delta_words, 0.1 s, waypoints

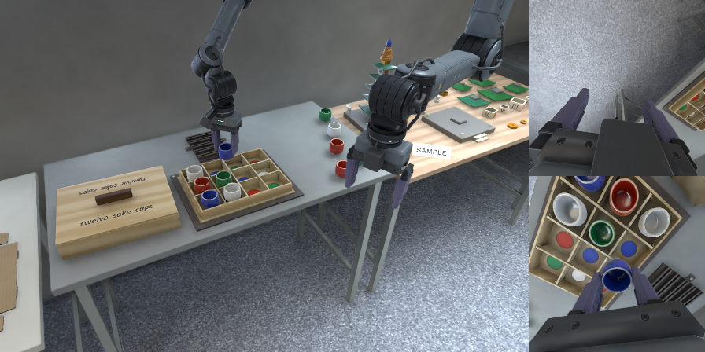R -123 654 1004, 0 100 0, -95 0 32, 49. L 223 502 607, 0 100 0, -78 0 62, 94. Base. Camera 770, 0 61 79, 100 0 0

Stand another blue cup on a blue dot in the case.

R left 23 down 3 near 4 tipaway 0 close 9 L right 0 B500500500
